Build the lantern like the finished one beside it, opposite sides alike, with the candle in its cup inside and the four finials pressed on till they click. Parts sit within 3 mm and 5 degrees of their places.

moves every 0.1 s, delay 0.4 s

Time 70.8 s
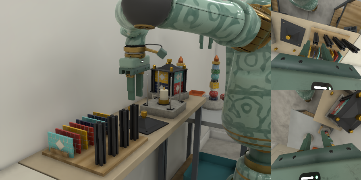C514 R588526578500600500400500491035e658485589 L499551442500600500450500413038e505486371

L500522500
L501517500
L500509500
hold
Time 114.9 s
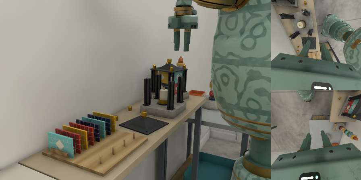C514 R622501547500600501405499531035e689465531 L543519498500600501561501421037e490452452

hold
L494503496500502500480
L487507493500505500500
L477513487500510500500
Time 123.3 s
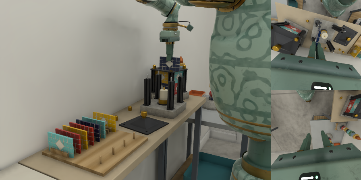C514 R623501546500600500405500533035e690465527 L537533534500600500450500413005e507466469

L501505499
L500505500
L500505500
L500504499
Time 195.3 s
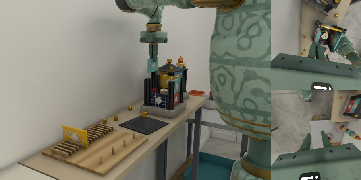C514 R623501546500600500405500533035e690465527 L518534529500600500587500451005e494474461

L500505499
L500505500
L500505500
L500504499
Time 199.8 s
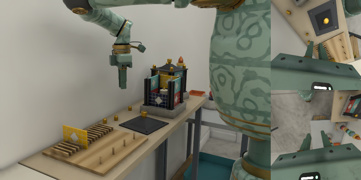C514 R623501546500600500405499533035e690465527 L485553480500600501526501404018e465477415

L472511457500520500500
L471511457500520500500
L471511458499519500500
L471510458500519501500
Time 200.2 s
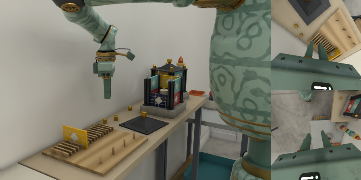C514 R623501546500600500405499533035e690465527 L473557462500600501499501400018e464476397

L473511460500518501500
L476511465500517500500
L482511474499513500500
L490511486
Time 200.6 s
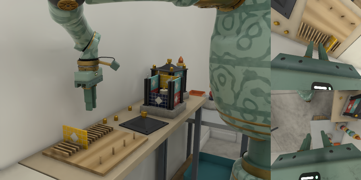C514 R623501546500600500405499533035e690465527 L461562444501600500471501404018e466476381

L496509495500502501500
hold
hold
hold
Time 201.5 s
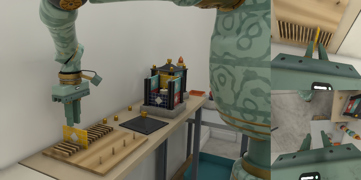C514 R623501546500600500405500533035e690465527 L451569431500600500451500413018e469477371

L501514500
L500518500
L500516500
L500509500
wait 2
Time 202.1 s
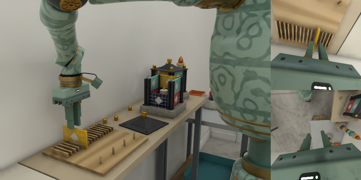C514 R623501546500600500405500533035e690465527 L452571431500600500451500413018e469478372

L500499499500500500482
L500500500
hold
hold
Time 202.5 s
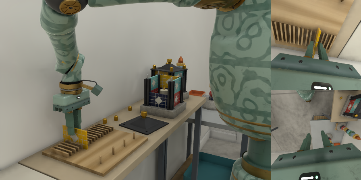C514 R623501546500600500405500533035e690465527 L451576431500600500451500413018e468479374

L500499500
L500492500
L500483500
L502472501
L505464504
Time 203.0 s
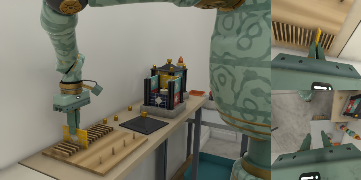C514 R623501546500600500405500533035e690465527 L452576431500600500451500413005e468479374

L512462513
L520466522
L528474531
L534481537
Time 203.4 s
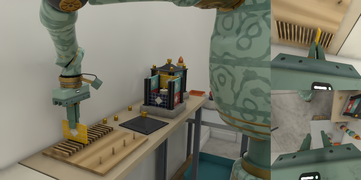C514 R623501546500600500405500533035e690465527 L452569431500600500451500413005e469477371

L537486539e489494535
L536487539e491495538
L535486539e492495539
Re501498499 L537486539500500499500
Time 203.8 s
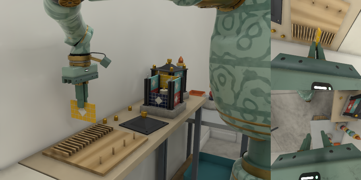C514 R623501546500600500405500533035e690465527 L459555439500600500451500413005e469475372

L536486539
L536485540
L536487538
L535486539
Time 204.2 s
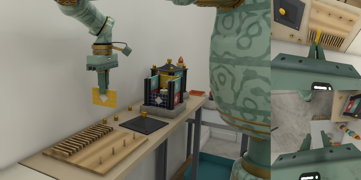C514 R623501546500600501405500533035e690465527 L474550456500600500451500413005e465473387

L536486539
L536486538
L536486539
L536486539
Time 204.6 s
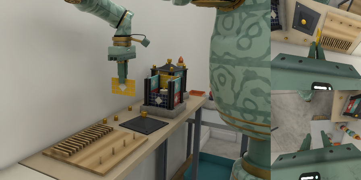C514 R623501546500600500405500533035e690465527 L489544472500600500451499413005e464471407

L536486539
L535486538
L532487535
L527490529e523500531
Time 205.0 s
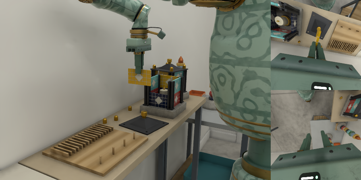C514 R623501546500600500405500533035e690465527 L504538489500600500451500413005e469469427

L518497519
L508503509
L502503503
hold
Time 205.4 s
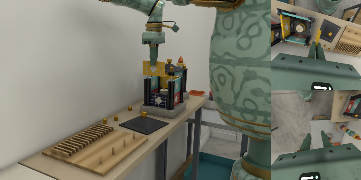C514 R623501546500600500405500533035e690465527 L518533505500600499451499413005e479467445

hold
hold
hold
hold
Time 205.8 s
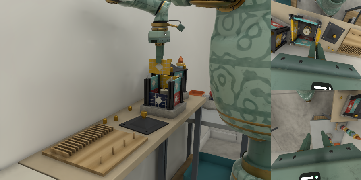C514 R623501546500600500405500533035e690465527 L523533510500600500451500413005e483468451

hold
L500501499
L500503499
L500505499500501501500
L500505499
L500505499
L500505499
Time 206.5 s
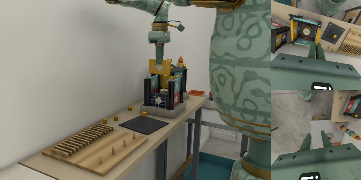C514 R623501546500600500405500533035e690465527 L523533510500600500451500413005e483468451

L500505500
L500505500
L501505499
L501505499
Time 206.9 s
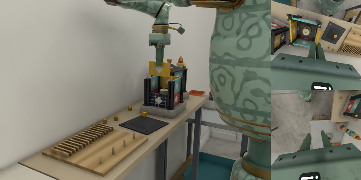C514 R623501546500600500405500533035e690465527 L523535510499600500450500413005e483469451

L500505499
L500504500
L500504500
L500505500
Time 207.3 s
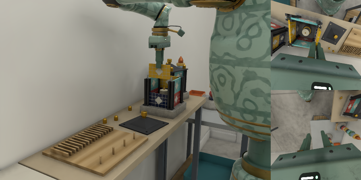C514 R623501546500600500405500533035e690465527 L523538510499600500450500413005e483471451

L500504499
hold
hold
hold
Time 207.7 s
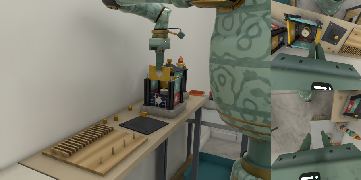C514 R623501546500600500405500533035e690465527 L523540510499600500450500413005e484472451

L500510500
L500521500
L500527499
L500525499
L500520499
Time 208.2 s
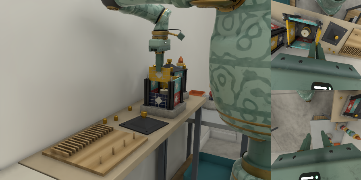C514 R623501546500600500405500533035e690465527 L523541510499600500450500413005e484473451

L501514499
L501507499
hold
hold
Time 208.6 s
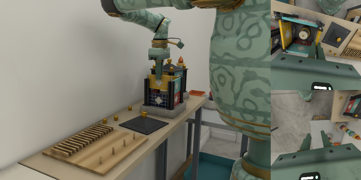C514 R623501546500600500405500533035e690465527 L523551510500600500450500413005e484478452

L500500500500500500513
hold
hold
hold
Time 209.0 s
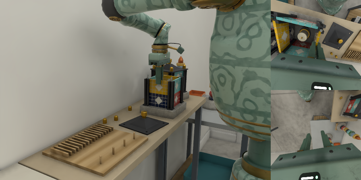C514 R623501546500600500405500533035e690465527 L523554510500600500450500413005e485481452

L500495499
L500489499
L497481496
L493476488500499500500
L486481476500497500500
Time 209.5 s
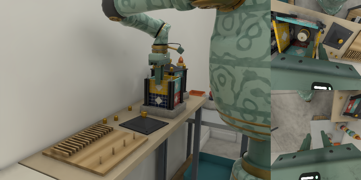C514 R623501546500600500405500533035e690465527 L523554510500600500450500413018e485481452

L480498464500496499500
L476513457499496499526
L476520456499496500500e477512460
L478526460500497500500
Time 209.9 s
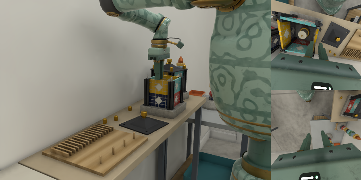C514 R623501546500600500405500533035e690465527 L522548508499600500451500413018e482476450

L482534466500497500500
L487539475
L492540484499499500500
L496532493500499500500
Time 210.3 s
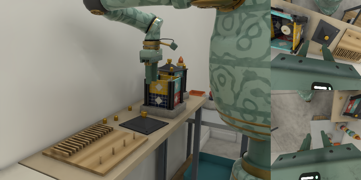C514 R623501546500600500405500533035e690465527 L513551492500600500456500410044e472477435

L498521497
L500511499
hold
hold
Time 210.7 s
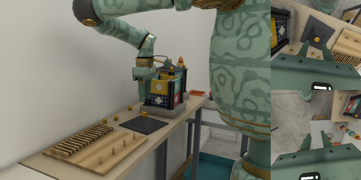C514 R623501546500600500405500533035e690465527 L507566481500600500458500409044e469485425

hold
hold
hold
hold
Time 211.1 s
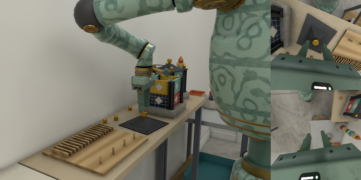C514 R623501546500600500405500533035e690465527 L506572481500600500459500409044e470489425

hold
L500504500
L500509500
L500515500500500501500
L500517500
L500515500
L500511499
L500506500
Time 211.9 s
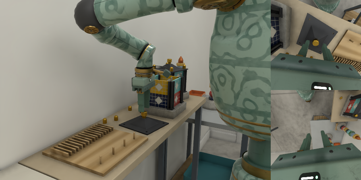C514 R623501546500600500405500533035e690465527 L507574481500600500459500409044e470490425

L500502500
hold
hold
L500499499500500500460
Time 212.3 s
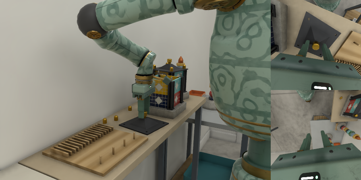C514 R623501546500600500405500533035e690465527 L506580481499600500459500409044e472493426

L500499499500500500460
L500500500500500500465
L500500500
L500496500
L500488500
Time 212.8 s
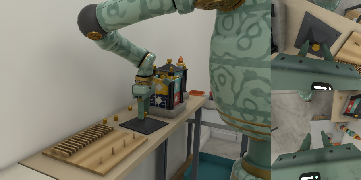C514 R623501546500600500405500533035e690465527 L506581481499600500459500409035e472493426

L500476500
L501464500
L500455500
L500452501
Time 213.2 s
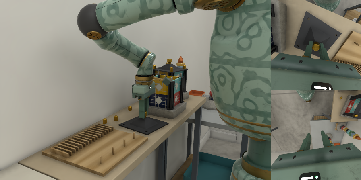C514 R623501546500600500405500533035e690465527 L506580481499600500459500409023e472493426

L500452501
L500453500
L501453502
L503454505500499500500
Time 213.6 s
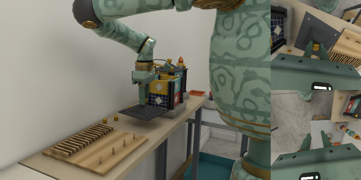C514 R623501546500600500405500533035e690465527 L506565481499600501459500409023e469486425

L509458513500498500500
L517464523500496500500
L525474533500494500500
L531486541500493500500
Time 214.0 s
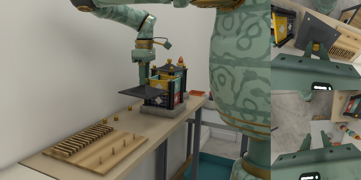C514 R623501546500600500405500533035e690465527 L507545481499600500459500409023e467475423

L532495542500492500500
L529500539500493500500
L522502529501495500500
L513506516501497500500
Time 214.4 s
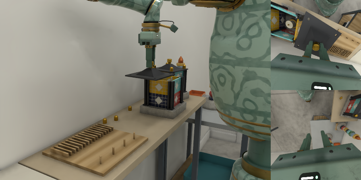C514 R623501546500600500405500533035e690465527 L514532492499600500465500406023e471468432

L504506506
L500503501
hold
hold
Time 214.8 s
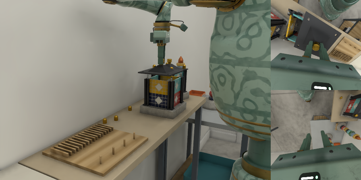C514 R623501546500600500405500533035e690465527 L525533506500600499474499404023e481468449

hold
hold
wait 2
L502499505
L504499511
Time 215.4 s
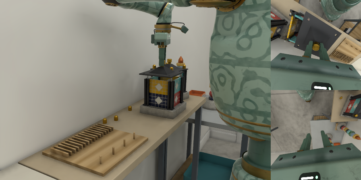C514 R623501546500600500405500533035e690465527 L526534507500600500474500403023e483470450

L506499520
L508499527
L509499528
L508500525
L504502516
L502504507
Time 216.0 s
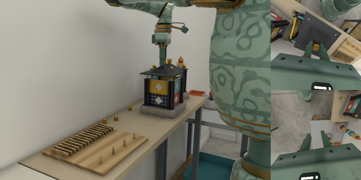C514 R623501546500600500405500533035e690465527 L527534512500600499474499403023e486470454

hold
L500500499501500500500
hold
hold
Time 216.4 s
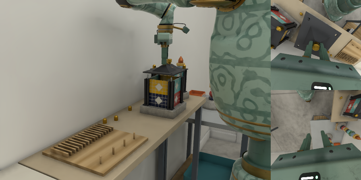C514 R623501546500600500405500533035e690465527 L530535522500600499474499403023e493471460

hold
L500501499
L500503499
L500504499
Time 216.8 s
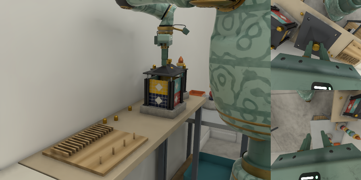C514 R623501546500600500405500533035e690465527 L530536522500600500474500403023e493471460

L500504500
L501504500
L501504499
L500504499
L500504499
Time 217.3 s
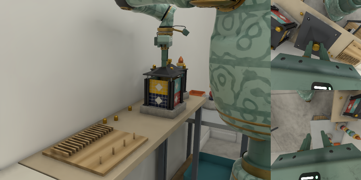C514 R623501546500600500405500533035e690465527 L530538522500600500474500403023e493472460

L500504499
L500503499
L500501500
L500500500
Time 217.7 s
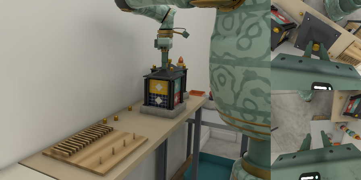C514 R623501546500600500405500533035e690465527 L530540522500600500474500403023e493474461

hold
hold
L500500499500500500521
hold
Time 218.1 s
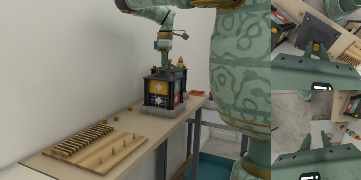C514 R623501546500600500405500533035e690465527 L530542522500600500474500403023e494475461

hold
hold
L501496500
L500488500
L499476499
